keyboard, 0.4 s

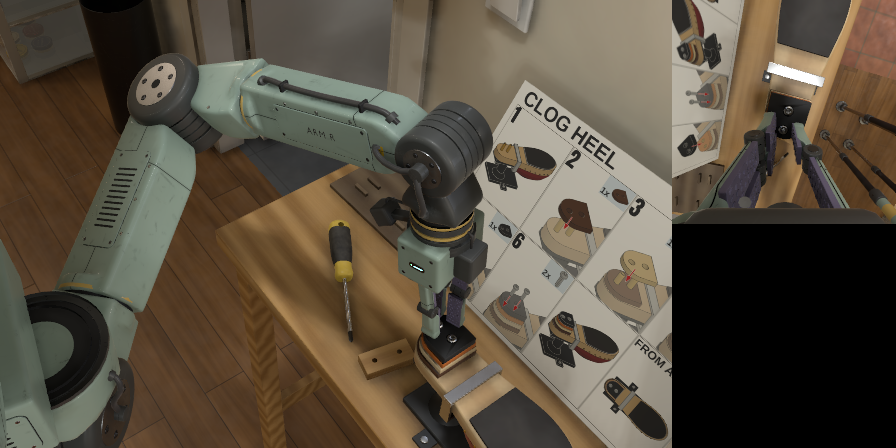R 119 726 497, 8 99 -7, -64 0 -76, 18. Base. Camera 1691, 0 75 66, 100 0 0

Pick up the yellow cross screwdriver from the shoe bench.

> r34
